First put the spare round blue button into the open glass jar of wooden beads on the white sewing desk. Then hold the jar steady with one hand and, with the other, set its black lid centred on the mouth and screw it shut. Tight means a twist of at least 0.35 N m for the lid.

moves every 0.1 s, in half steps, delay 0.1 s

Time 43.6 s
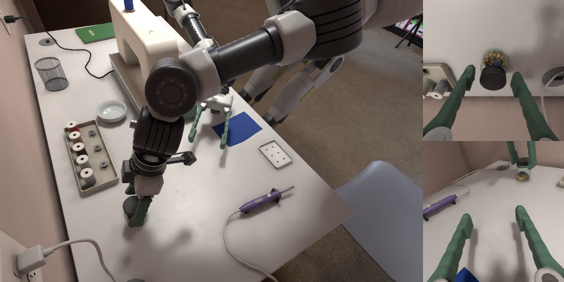C548 R512639370481534408402500520082e479586499 L469639317472596492529500404069e554539354

L506468506
L514452510
L520442516
L526444520e542448477
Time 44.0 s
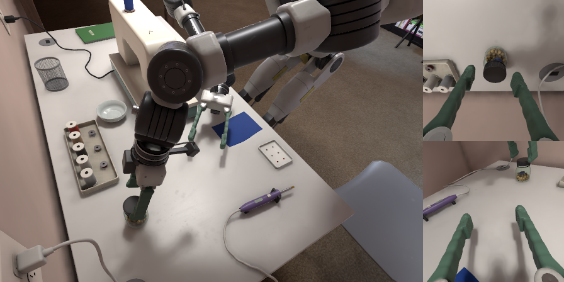C548 R512639370481534408402500520082e479586499 L472630319472596491529500404069e560532350

L524454520
L520466514
L512482510
hold
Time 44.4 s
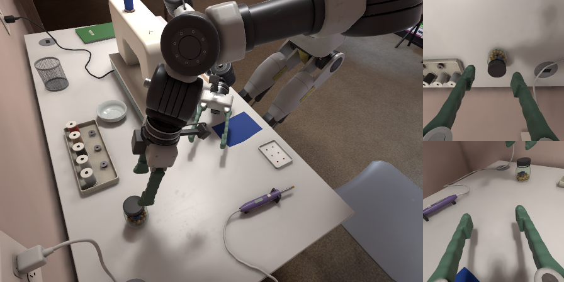C548 R512639370481534408402500520082e479586499 L476622322472596491529500404069e566525346

hold
hold
hold
hold
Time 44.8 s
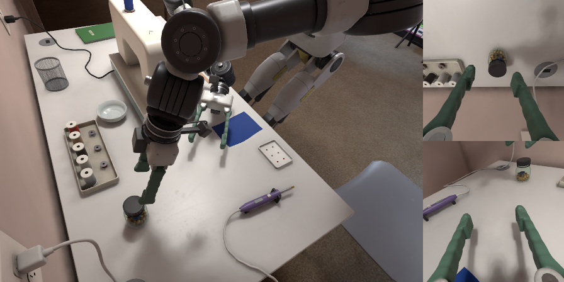C548 R512639370481534408402500520082e479586499 L476622322472596492529500404069e566525346

L500500500
hold
hold
hold
hold
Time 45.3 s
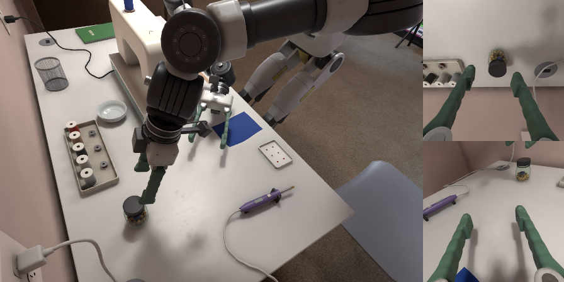C548 R512639370481534408402500520082e479586499 L476622322472596492529500404069e566525347

hold
hold
hold
hold
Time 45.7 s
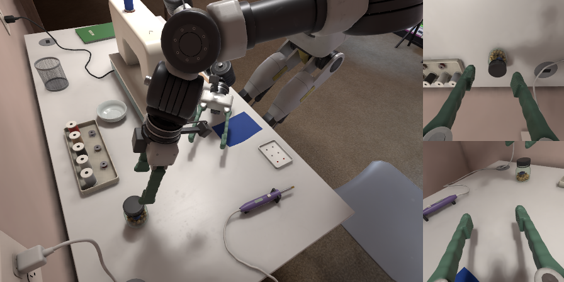C548 R512639370481534408402500520082e479586499 L476622322472596492529500404069e566525347

hold
hold
hold
hold
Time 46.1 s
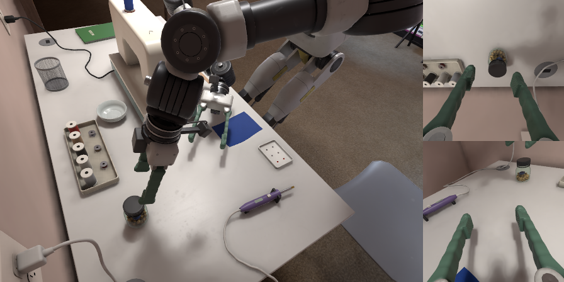C548 R512639370481534408402500520082e479586499 L476622322472596492529500404069e566525347

hold
hold
hold
hold
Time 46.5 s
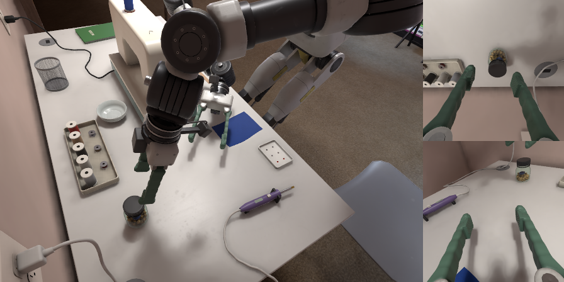C548 R512639370481534408402500520082e479586499 L476622322472596492529500404069e566525347

done
